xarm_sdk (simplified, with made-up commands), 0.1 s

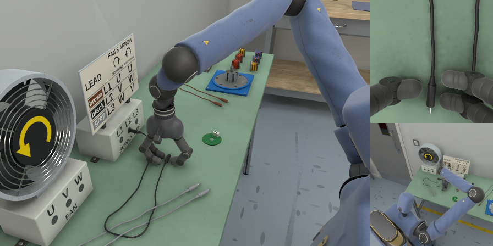R 624 -9 854, 0 0 -100, 94 35 1, 22, tips 0 -23 159, 15 21 160, -15 21 160. Base. Camera 120 551 1517, 50 -65 -57, -80 -60 -1
arm.set_servo_cartesian([623.5, -8.5, 854.4, 179.7, -0.2, 110.6])
arm.set_gripper_position(121)
arm.move_thumb(0.0, -22.9, 158.6)
arm.move_index(15.2, 21.4, 159.9)
arm.move_middle(-15.2, 21.2, 159.7)
base.move(0.0, 0.0, 0.0)

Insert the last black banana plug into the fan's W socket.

arm.set_servo_cartesian([623.8, -8.6, 854.3, 179.6, -0.1, 110.7])
arm.set_gripper_position(109)
arm.move_thumb(0.0, -20.9, 158.6)
arm.move_index(15.2, 19.3, 159.9)
arm.move_middle(-15.2, 19.1, 159.8)
